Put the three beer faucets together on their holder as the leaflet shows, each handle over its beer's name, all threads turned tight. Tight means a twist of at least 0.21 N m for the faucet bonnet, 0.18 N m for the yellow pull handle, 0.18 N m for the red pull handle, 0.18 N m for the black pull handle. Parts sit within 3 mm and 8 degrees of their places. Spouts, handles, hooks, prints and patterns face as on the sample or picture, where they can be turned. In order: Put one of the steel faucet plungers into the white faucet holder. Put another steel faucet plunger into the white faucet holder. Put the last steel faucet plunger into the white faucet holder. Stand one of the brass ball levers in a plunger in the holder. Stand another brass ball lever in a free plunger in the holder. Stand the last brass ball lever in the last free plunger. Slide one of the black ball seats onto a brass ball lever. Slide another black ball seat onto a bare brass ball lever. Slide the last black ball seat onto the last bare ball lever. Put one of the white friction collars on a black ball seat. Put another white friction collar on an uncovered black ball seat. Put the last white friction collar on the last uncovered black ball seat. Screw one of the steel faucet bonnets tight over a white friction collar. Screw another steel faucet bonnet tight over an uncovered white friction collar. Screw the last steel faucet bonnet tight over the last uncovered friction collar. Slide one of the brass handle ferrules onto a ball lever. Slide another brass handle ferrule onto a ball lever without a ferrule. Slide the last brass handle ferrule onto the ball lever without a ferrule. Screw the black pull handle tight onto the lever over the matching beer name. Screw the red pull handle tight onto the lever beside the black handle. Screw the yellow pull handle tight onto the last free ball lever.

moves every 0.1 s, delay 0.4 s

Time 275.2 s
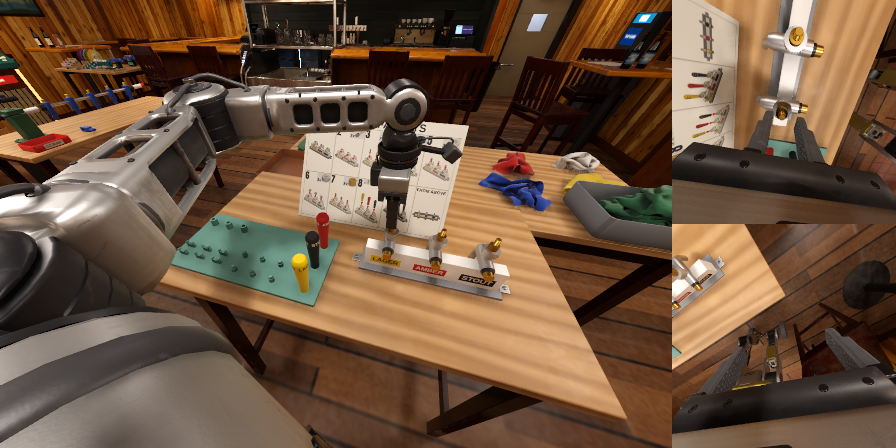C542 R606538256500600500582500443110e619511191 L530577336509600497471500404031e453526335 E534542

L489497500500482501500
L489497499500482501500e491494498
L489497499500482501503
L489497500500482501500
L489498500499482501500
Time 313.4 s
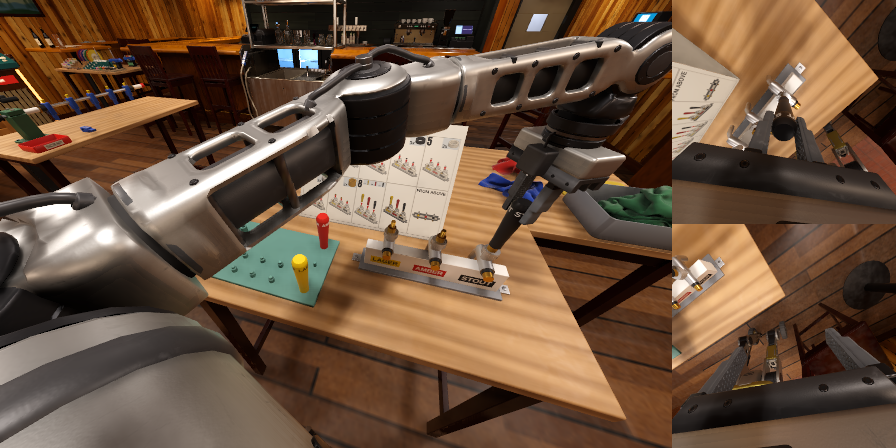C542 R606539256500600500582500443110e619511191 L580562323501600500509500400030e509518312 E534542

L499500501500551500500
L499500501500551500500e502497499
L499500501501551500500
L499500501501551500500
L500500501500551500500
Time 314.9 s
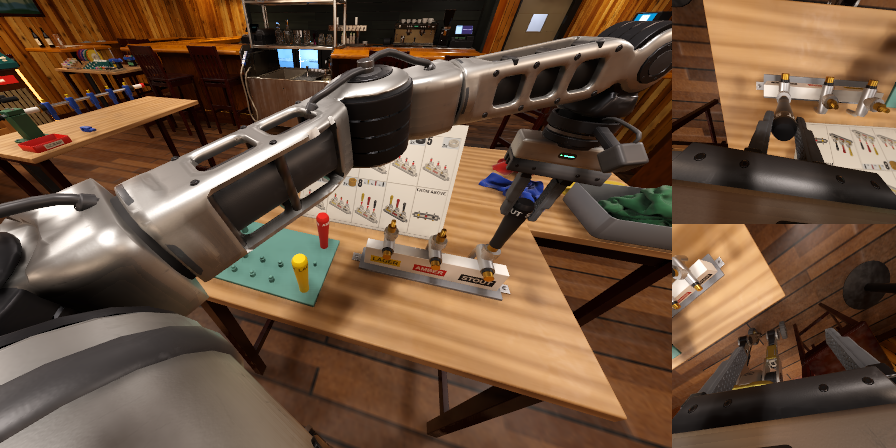C542 R606538256500600500582500443110e619511191 L579562323500600500410500543038e509519312 E534542

L500500500500461500500e498496500
L500500500500452500500
L500500500501450500500
L500500500500451500500
L500500500500451500500
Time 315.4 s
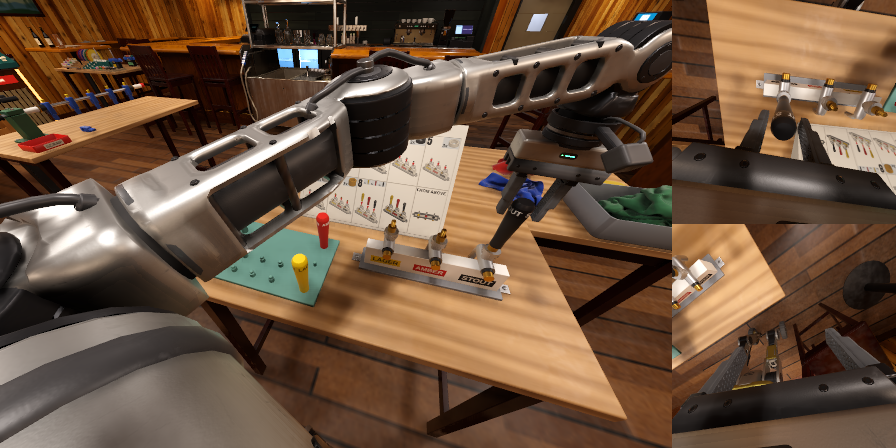C542 R606538256500600500582500443110e619511191 L579562323500600500405500531042e509519312 E534542

L500500500500450500500
L500500499500450500500e499497500
L500500500500450500500
L500500500500450500500
L500500500500451500500
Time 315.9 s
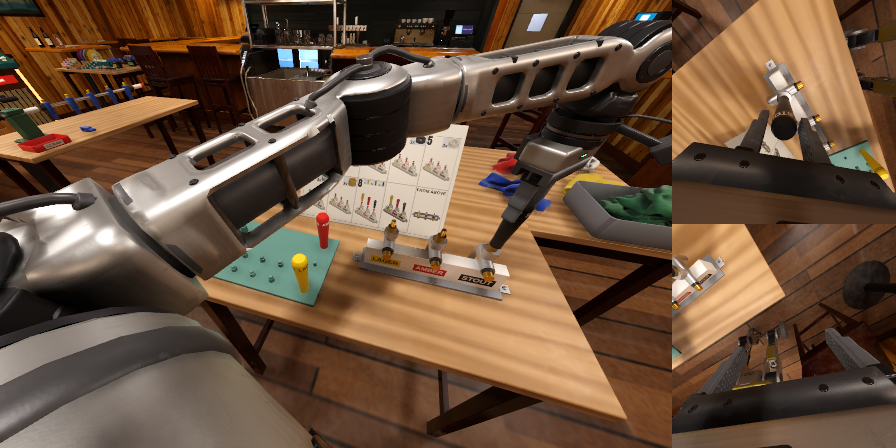C542 R606538256500600500582500443110e619511191 L579562323500600500418500443042e509518312 E534542

L500500500500451500500
L500500500500450500500e498498500
L500500500500450500500
L500499500500451500500
L500499500500454500500e500497499
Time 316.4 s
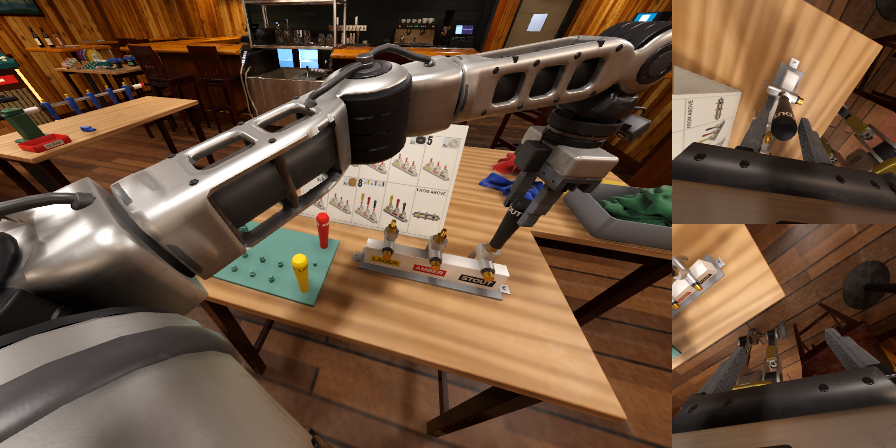C542 R606538256500600500582500443110e619511191 L579562323500600500498500400042e509518312 E534542

L500492500500471500500
L499482500500490500500
L495470500500497500500
L489463502500496500500
L474474504500490500500
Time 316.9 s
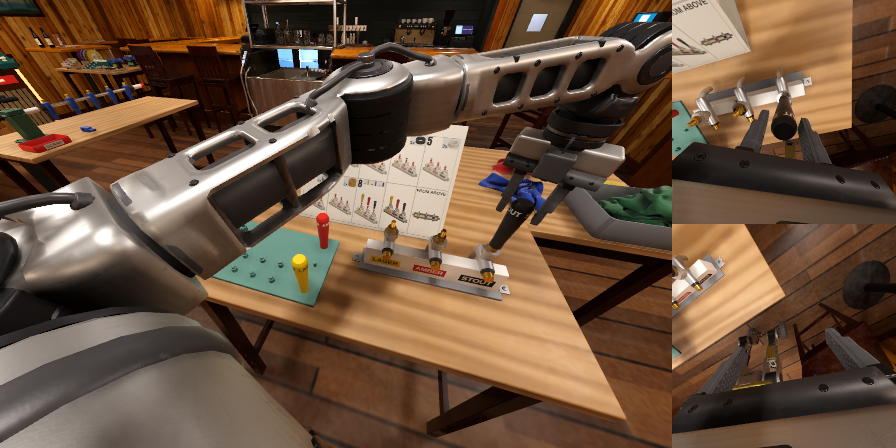C542 R606539256500600500582500443110e619511191 L579562323500600500578500438042e509517311 E534542

L461491505500485500500e457493533
L454503507499482500500e450497534
L453510506499482500500
L453512505500482500500
L454512505500482500500
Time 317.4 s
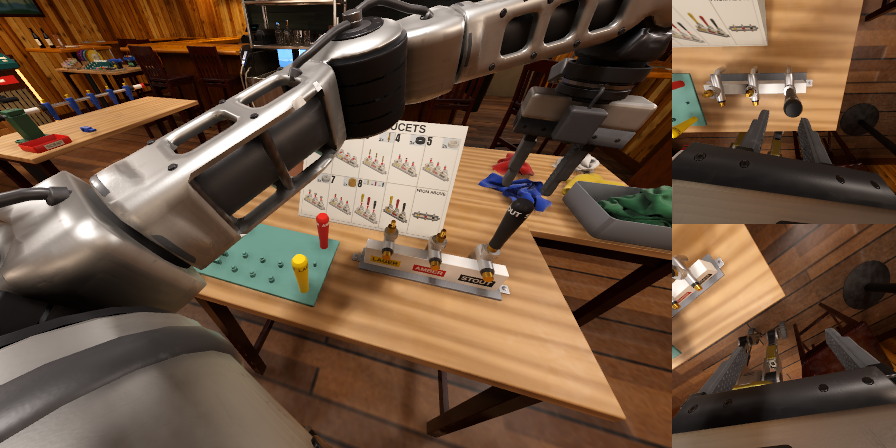C542 R606539256500600500582500443110e619511191 L571548324500600501589500455042e499509318 E534542

L454513506499482500500
L455514507499481501500
L456514509499481501500
L457515510499482501500e456507505
L458517511500482500500e457507502
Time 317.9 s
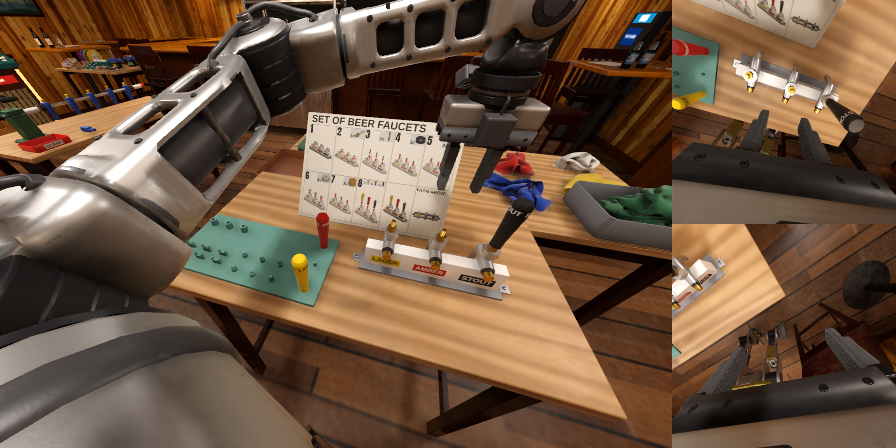C542 R606538256500600500582500443110e619511191 L548551327501600501599499484042e477511329 E534542

L459518512500482500500e459510500
L461519514499482501500e461511498
L463521517500482501500
L465524519500482500500
L467526520500482500503
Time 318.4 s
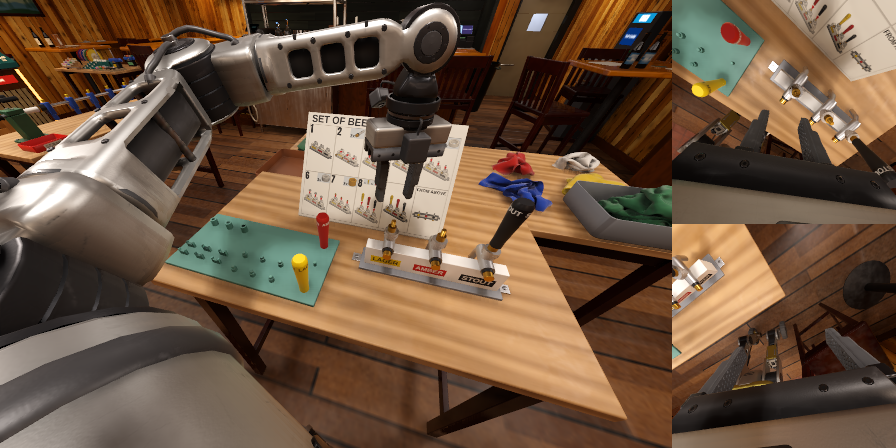C542 R606538256500600500582500443110e619511191 L524559332500600500598499520042e453515333 E534542

L468527521500483500500
L469529521500483500500
L475533517500486501500
L484534512500491501500
L492526506500496500500
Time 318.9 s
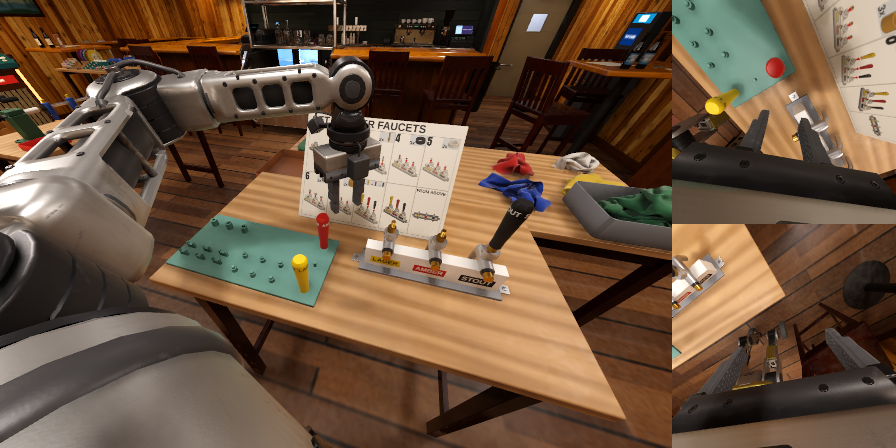C542 R606539256500600500582500443110e619511191 L504572341500600500585500552045e433523331 E534542

L498517501
L500509500
L501504500
L500502500
hold
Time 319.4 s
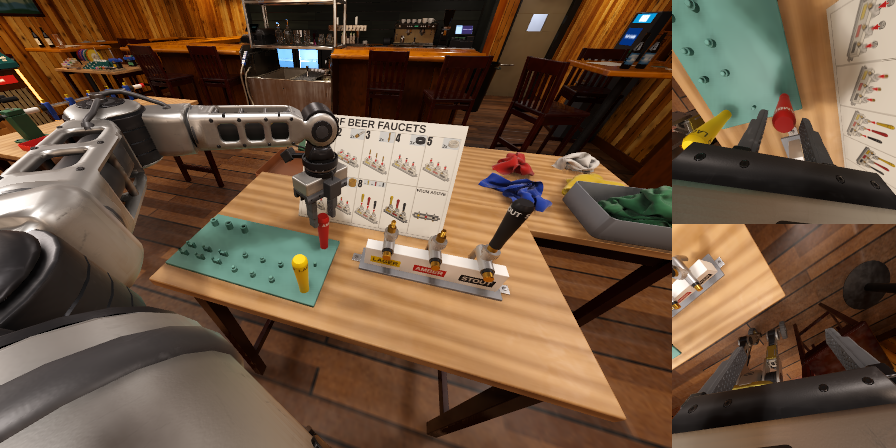C542 R606539256500600500582500443110e619511191 L493589349500600499572501569045e424529328 E534542

L500500500
hold
hold
L500500500500500500460
L500500500500500500460
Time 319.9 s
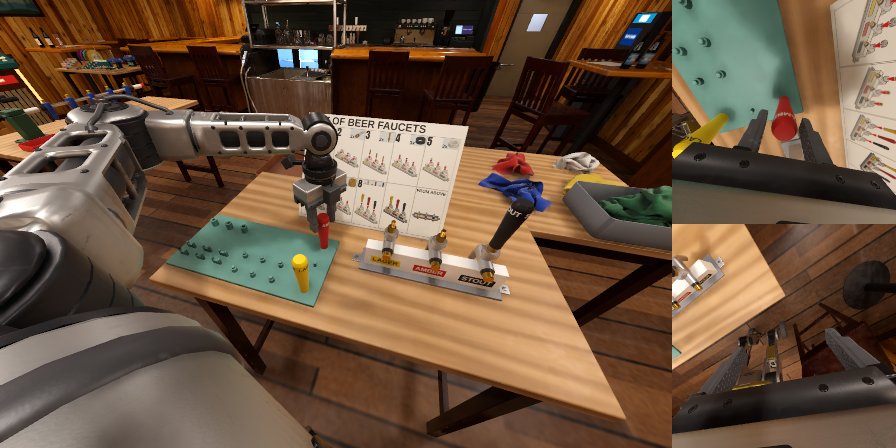C542 R606539256500600500582500443110e619511191 L493592349500600500572500569045e424530328 E534542

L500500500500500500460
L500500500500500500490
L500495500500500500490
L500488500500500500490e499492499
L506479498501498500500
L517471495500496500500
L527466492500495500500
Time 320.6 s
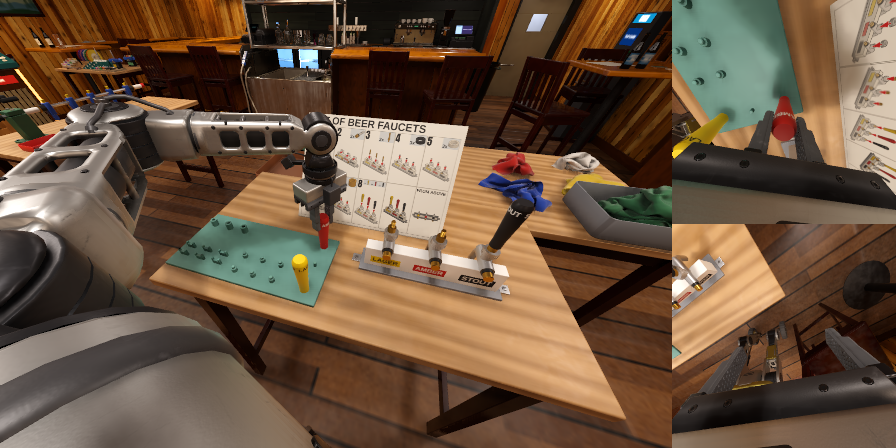C542 R606539256500600500582500443110e619511191 L493592349500600500572500569030e424530328 E534542

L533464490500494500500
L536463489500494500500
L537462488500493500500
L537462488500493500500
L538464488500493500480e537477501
